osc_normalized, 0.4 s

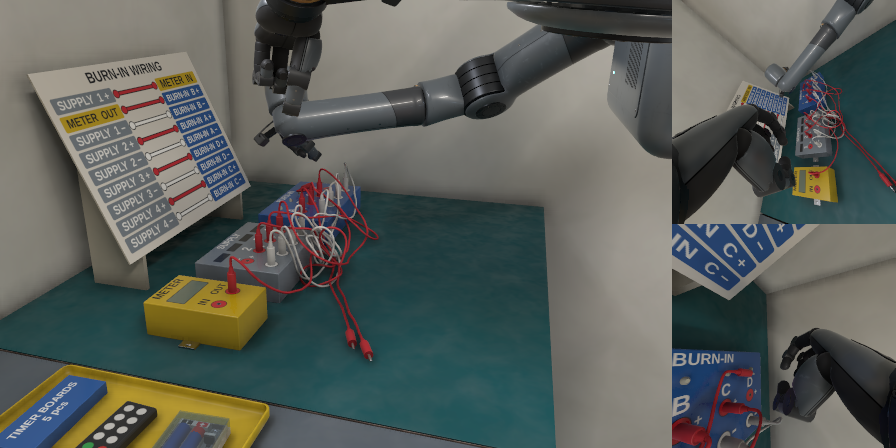R 644 -392 122, -38 -46 -80, 69 -72 9, 7, tips 17 30 107, 25 63 109, 6 44 75, -13 40 67. L 502 109 304, 17 -1 -99, -47 88 -9, 7, tips 17 -30 108, 25 -63 109, 6 -44 75, -13 -40 66. Base. Camera 252 762 424, 26 -90 -35, -96 -28 0

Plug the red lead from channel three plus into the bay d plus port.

[0.022, 0.010, -0.010, -0.150, 0.116, 0.025, 0.85, 0.000, 0.000, 0.000, 0.000, 0.000, 0.000, 0.000, 0.000, 0.000, 0.000, 0.000, 0.000, 0.000, 0.000, 0.000, 0.000, 0.000, 0.000, 0.84, 0.000, 0.000, 0.000, 0.000, 0.000, 0.000, 0.000, 0.000, 0.000, 0.000, 0.000, 0.000, 0.000, 0.000, 0.000]
